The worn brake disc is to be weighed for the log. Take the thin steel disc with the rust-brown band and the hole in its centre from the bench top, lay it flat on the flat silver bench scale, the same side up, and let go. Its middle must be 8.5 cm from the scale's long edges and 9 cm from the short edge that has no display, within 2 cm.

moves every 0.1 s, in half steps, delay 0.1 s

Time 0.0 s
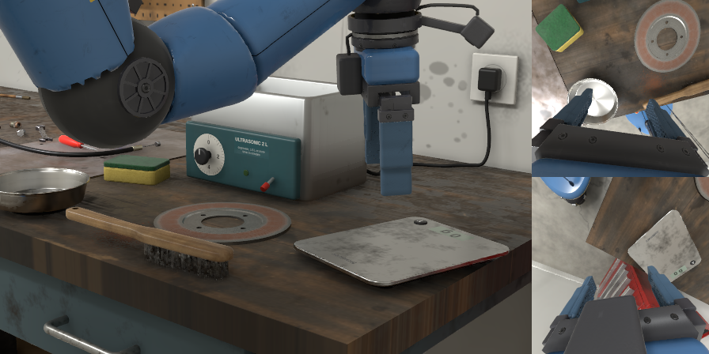C514 R531554461507600507497493600094e472523407 L440554546511599506541500409094e386521483

hold
R493502509502502499500 L500500500502500499500
R483504522506504498500 L500498500505500496500
R469508540513506495500 L501498502508500493500
R457512560520510492500 L501498504511500489500
R447514574526512490500 L501500504513500489500
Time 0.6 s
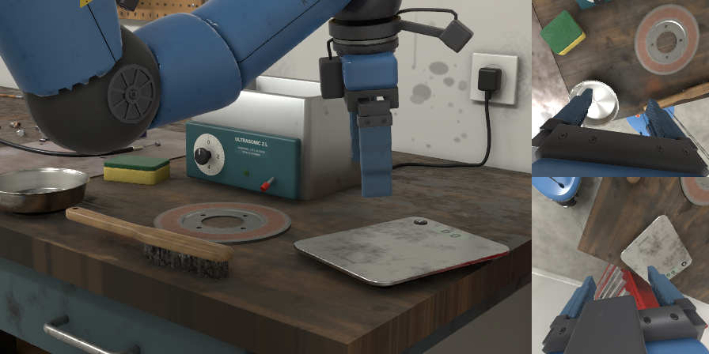C514 R526556468510599513501486599094e469524406 L440554547515598510541503409094e385522482

R443514580531514490500 L501500502513500490500
R440516582531516492500 L503498501512500491500
R438516582528518495500 L503498501508500493500
R436518583516520502500
R435520581498520511500
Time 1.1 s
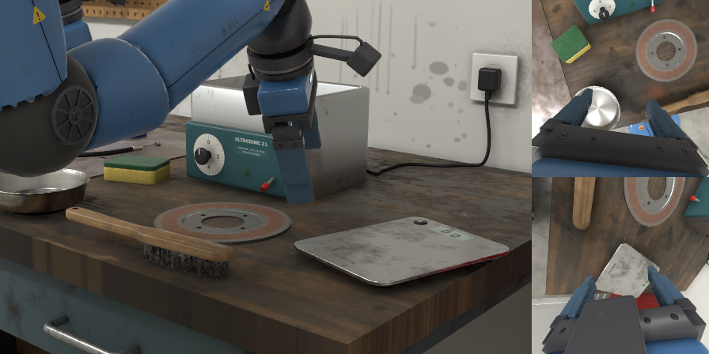C514 R508561492520591535516462591094e457527405 L440554547523595520542508410094e381525477

R435520575485520517500
R436520568478518520500
R437520565474516521500
R439518563474514521500
R440516560475512518500
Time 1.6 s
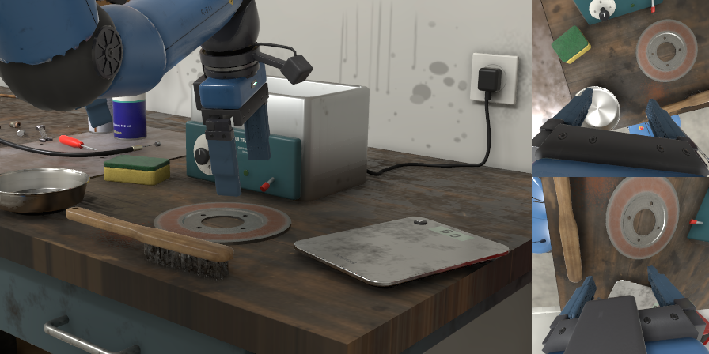C514 R493566510509598516535482592094e459519424 L440554547523595519542508410094e381525477

R443514559477508513500
R452512549484504508500
R466508533491502506500
R481506518
R494502507
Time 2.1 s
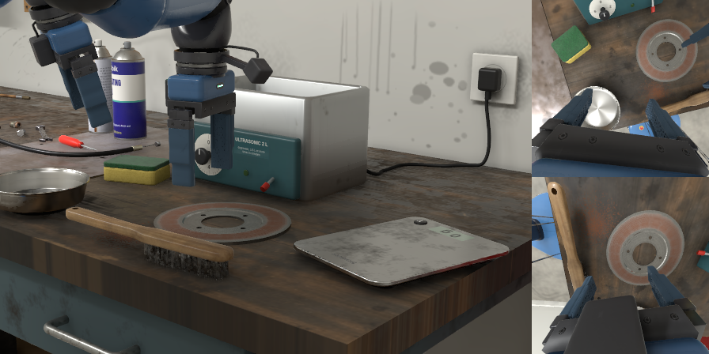C514 R480570523500600500541500591094e459500447 L440554548523595519542508410094e381525477

hold
hold
hold
L500498500
R498506501e500508500 Le503506501
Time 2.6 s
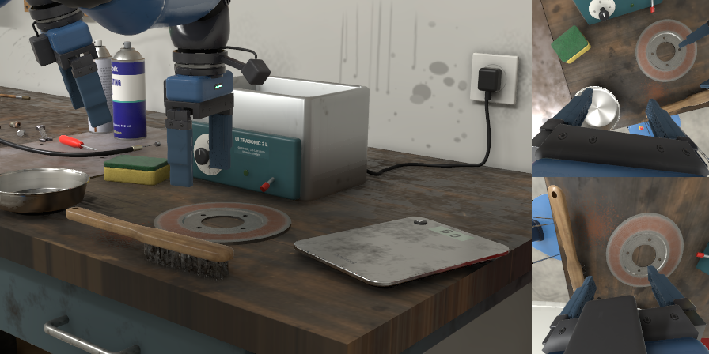C514 R480570523500600500541500591094e459500447 L440554547523595519542508410094e381525477

R500516500e500516500 Le504516505
R500524500e500526500 Le505522507
R500528500e500530500 Le508526510
R500534500e500536500 L500498500e508530510
R500536500e500538500 Le509530512
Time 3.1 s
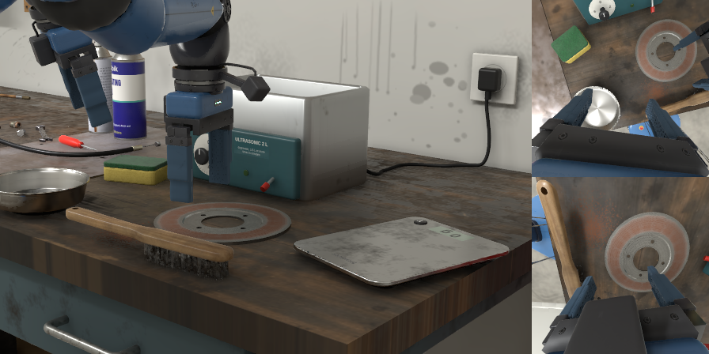C514 R480577523500600500541500591094e459507447 L440554547523595520542508410094e382531479

R500536500e500538500 Le510530513
R500534500e500536500 Le509528512
R500530500e500532500 L499500498e508526510
R500524500e500526500 Le507520508
R499516498e500518500 L500500500
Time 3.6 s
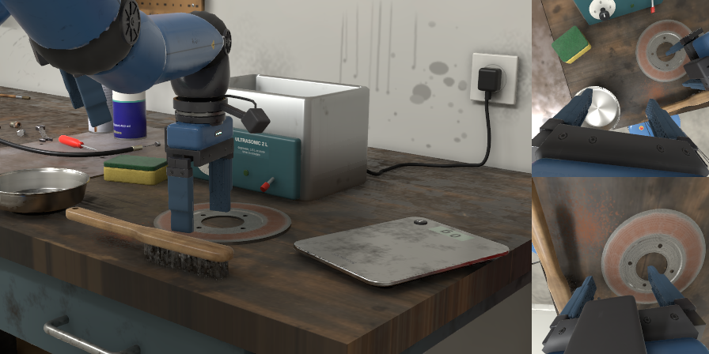C514 R480586523500600500541500591094e459516447 L440554547523595519542508410094e385539482

R499508498e500510500 L500502500
hold
L499500498
R500500500
hold
hold
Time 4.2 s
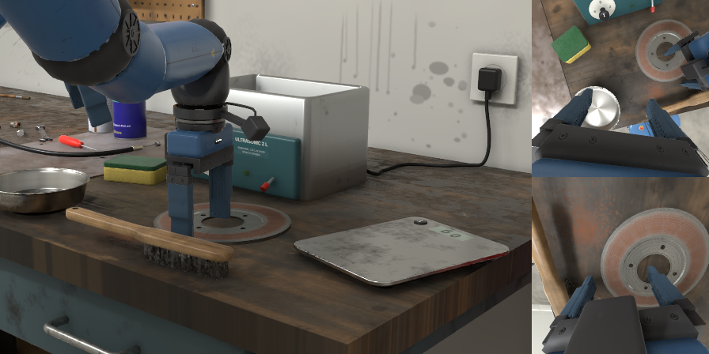C514 R480587523500600500541500591094e459517447 L440554547523595519542508410094e385539482

R499502498
R499506498
R499510496
R499510498
R499512498
R498510501
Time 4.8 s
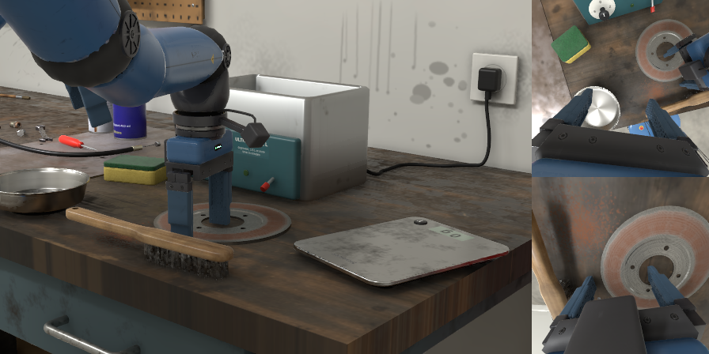C514 R480589523500600500541500591094e459517446 L440554547523595519542508410094e385539482

R498510501
R500512500
R500500500
hold
hold
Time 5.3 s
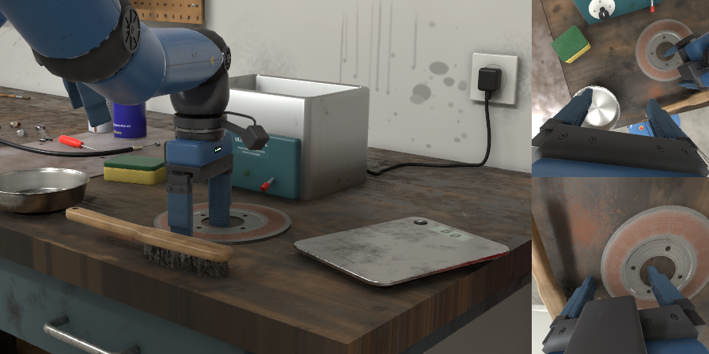C514 R480590523500600500541500591094e459517447 L440554547523595519542508410094e385539482

hold
hold
hold
R500502500500500500460
R500504500500500500460
R500504500500500500460
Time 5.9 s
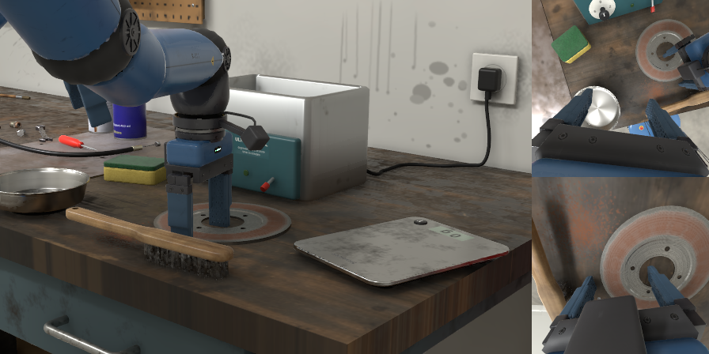C514 R480590523500600500541500591094e459517447 L440554547523595519542508410094e385539482

hold
R499498498500500500460
R499492498500500500460
R500480500500500500490
R500466500500500500490
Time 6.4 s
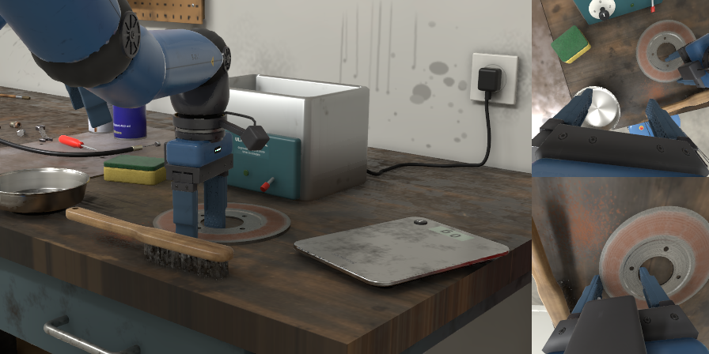C514 R480590523500600500541500591067e459518446 L440554547523595519542508410094e385539482

R501456502502500499490
R498454501
R499464503
R499476503
R501486502
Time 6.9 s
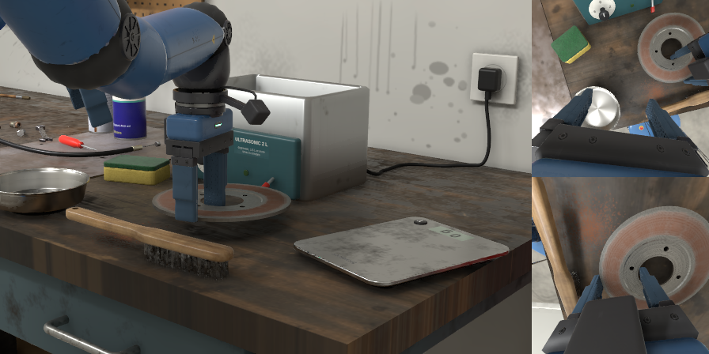C514 R480581522499600499541501591067e459518446 L440554547523595519542508410094e385539482

hold
hold
hold
hold
R500494500506500498500
R505494496
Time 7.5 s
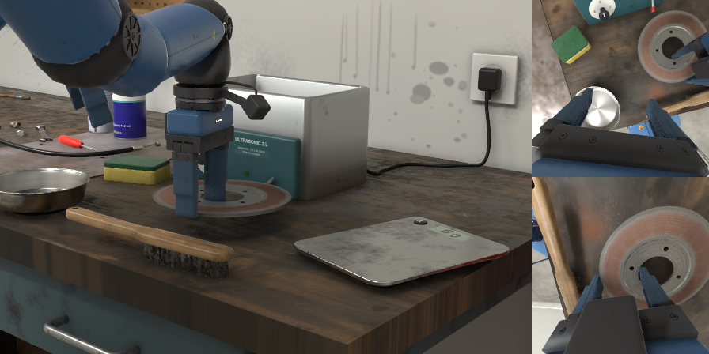C514 R480581523499600499541501591067e459518446 L440554547523595519542508410094e385539482

R515494488504502499500
R530496478502504499500
R543496468504506499500
R557494458504510499500
R568494450504512499500
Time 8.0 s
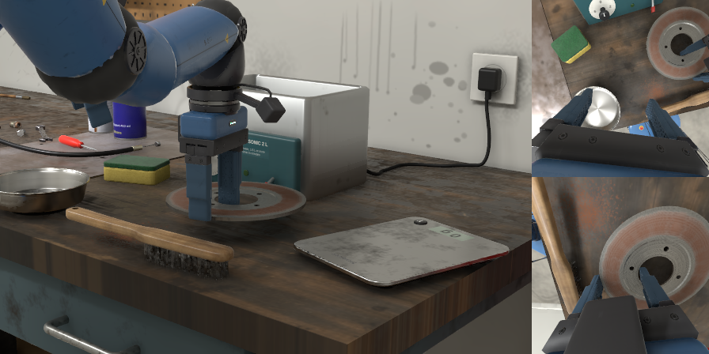C514 R486581518500600500543500590067e461522442 L440554548523595519542508410094e385539482

R577494444504512499500
R578496442503514497500
R579496443503516497500
R577494444504514499500
R577494444504512499500
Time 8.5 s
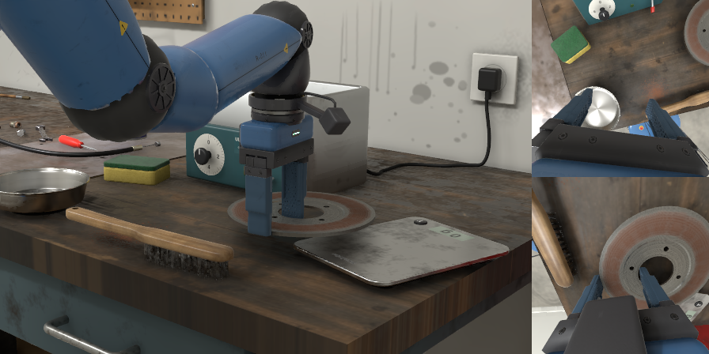C514 R509581502500600501556499583067e471528430 L441554547523595519542508410094e385539482

R577494444503512497500
R570498449503510497500
R558506456501508497500
R540512469
R522514485
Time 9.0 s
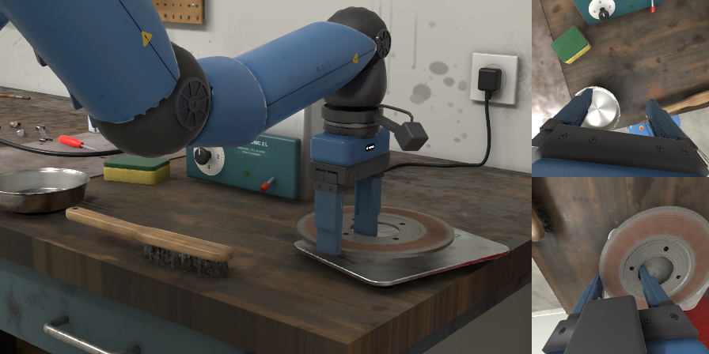C514 R526582489500600501563499578067e477529425 L441554547523595519542508410094e385539482

R509514494
R504510499
R500504500
R500504500506500498500
hold
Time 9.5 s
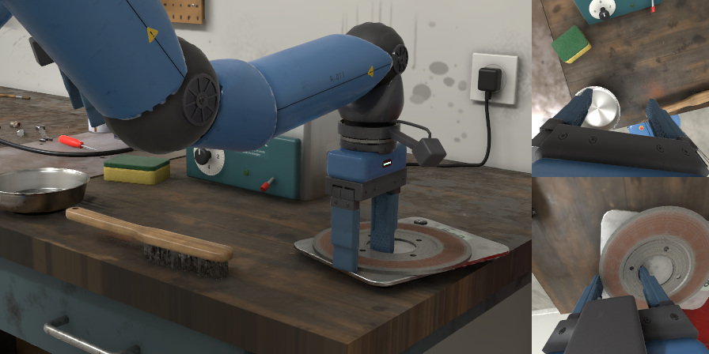C514 R529585487500600500563500578067e479528425 L440554547523595519542508410094e385539482

hold
hold
R500494500502500499500
hold
hold
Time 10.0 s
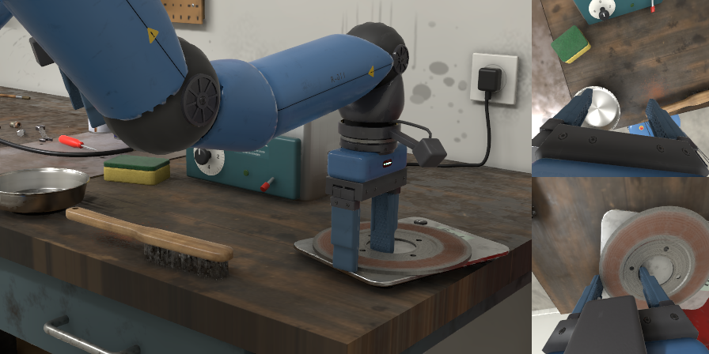C514 R529585487500600500563500578067e479528425 L440554547523595519542508410094e385539482

hold
hold
R497494499
hold
hold
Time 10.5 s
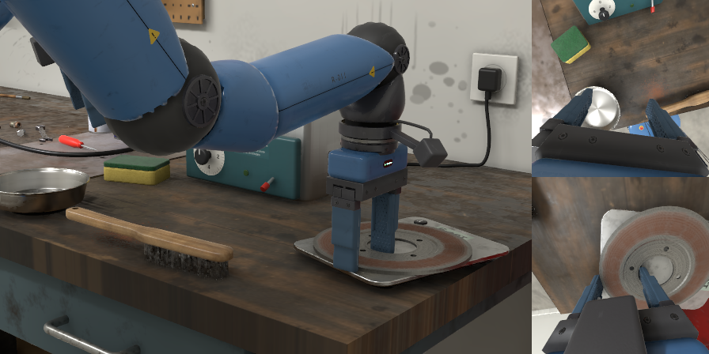C514 R529585487500600500563500577067e479528425 L441554547523595519542508410094e385539482

hold
R500498500500500500527
hold
hold
hold
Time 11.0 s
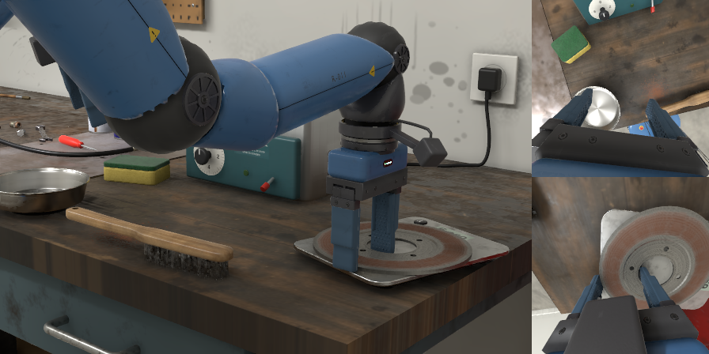C514 R529585487500600500563500577083e479528425 L440554547523595519542508410094e385539482

hold
hold
hold
R500490500502500499500
R500480500503500497500
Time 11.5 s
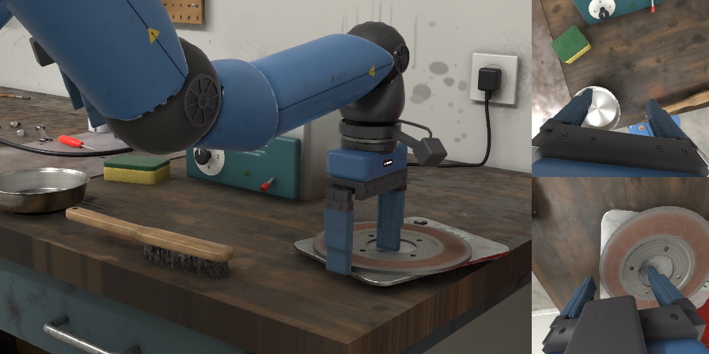C514 R529585487500600501563500577094e479528425 L440554547523595519542508410094e385539482

R499460498508500493500
R497442497515500488500
R496436495521500483500
R492440490524500480500
R487444484526500479500
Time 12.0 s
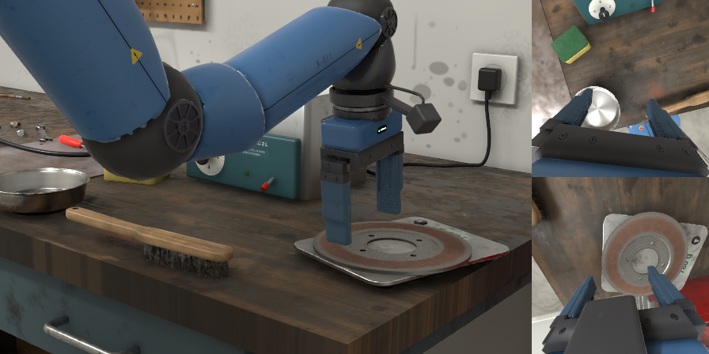C514 R529573487509599511563486577094e474533420 L440554547523595519542508410094e385539482

R483450479526500479500
R480456478524500480500
R480462476521500483500
R483470479515500488500
R487478484510500492500
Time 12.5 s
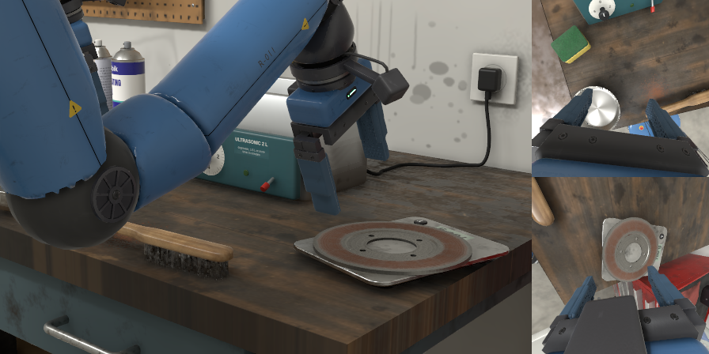C514 R524559480528589535557455569094e462544404 L440554547523595519542508410094e385539482

R493488492
hold
hold
hold
hold
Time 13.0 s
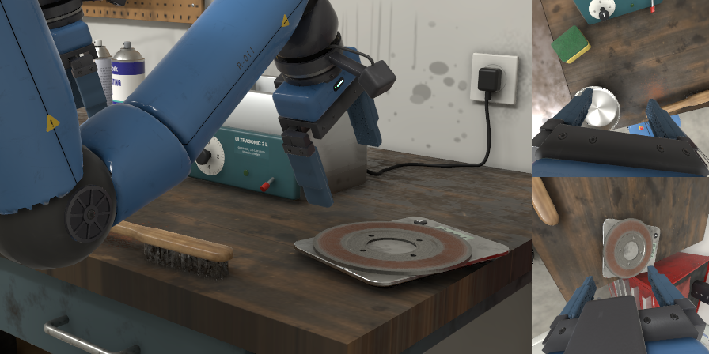C514 R523557479530588538556452568094e461545403 L440554547523595519542508410094e385539482

hold
hold
hold
hold
hold
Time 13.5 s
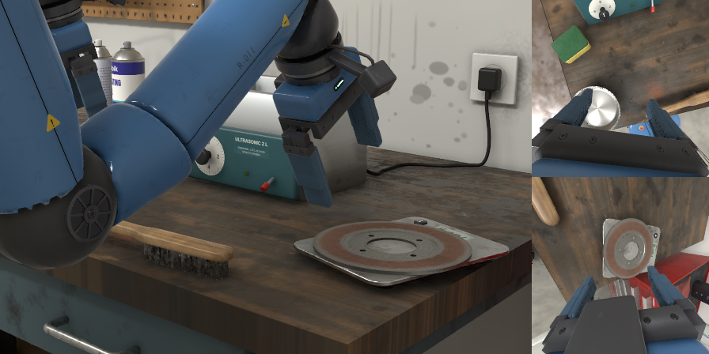C514 R523557479530588537556452568094e461545403 L440554547523595519542508410094e385539482

hold
hold
hold
hold
hold
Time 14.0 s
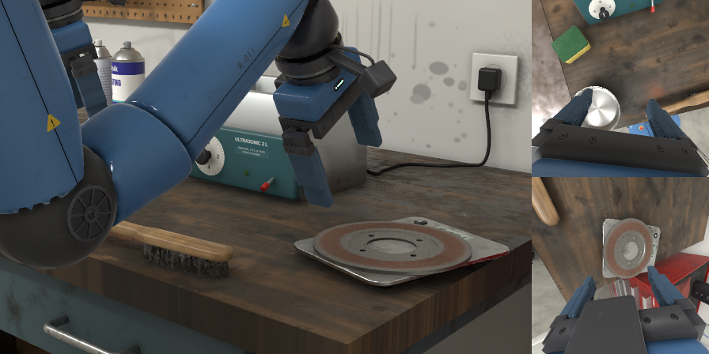C514 R523557479530588537556452568094e461545403 L440554547523595519542508410094e385539482

done
